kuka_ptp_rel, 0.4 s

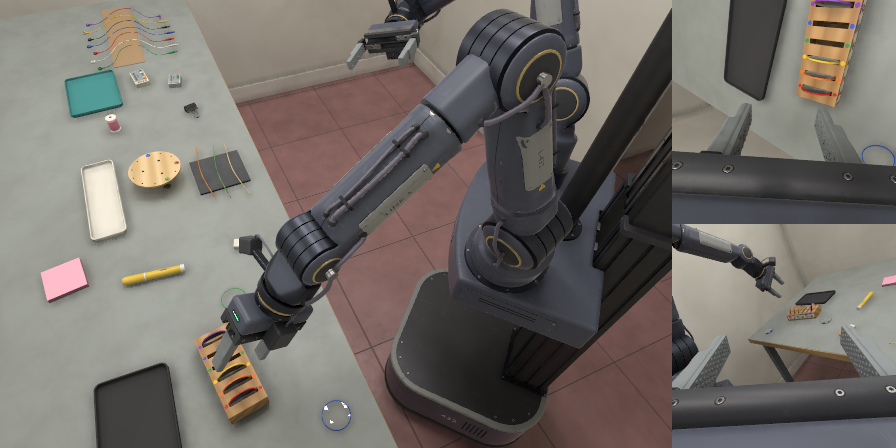R joints 1 27 -8 104 69 84 68, 444 -61 1077, -2 100 -7, 94 -1 -33, 110. L joints -22 21 -78 102 14 25 87, 384 584 970, 31 43 -85, -45 -72 -53, 62. Torso joints 466. Camera 154 777 1609, 26 -58 -78, -90 -43 2

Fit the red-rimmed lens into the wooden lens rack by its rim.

END
